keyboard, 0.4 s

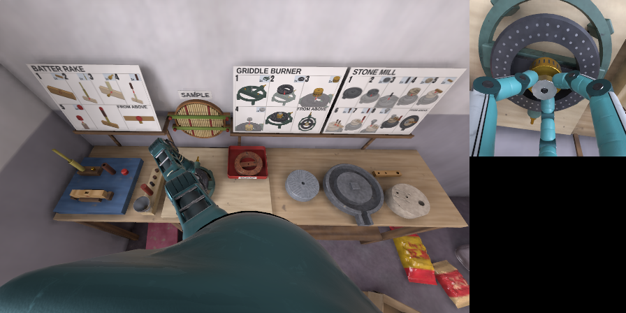R -219 778 378, 0 100 1, -95 -1 32, 24, tips 0 -23 152, 13 8 151, -19 11 152. Base. Camera 1715, 0 84 55, 100 0 0

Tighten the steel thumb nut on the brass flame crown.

> d1 e7 x3 thumb 0 1 -1 index 1 2 4
